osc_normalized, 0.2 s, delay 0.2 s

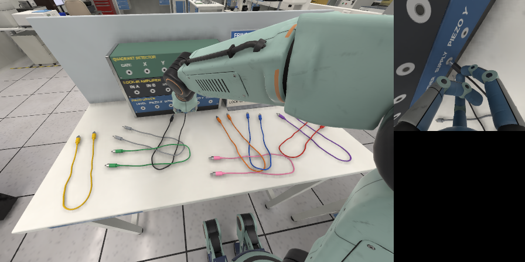R 541 182 923, 57 0 -82, -82 0 -57, 17, tips 0 28 101, 8 7 146, -8 7 146. Base. Head -9 49. Camera 94 198 1276, 65 -10 -75, -15 -99 0

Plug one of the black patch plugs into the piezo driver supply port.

[0.016, -0.004, 0.000, 0.000, 0.000, 0.000, 0.95, 0.000, 0.001, 0.012, 0.000, 0.000, 0.000, 0.000, 0.000, 0.000, 0.000, 0.000, 0.000, 0.000, 0.000]
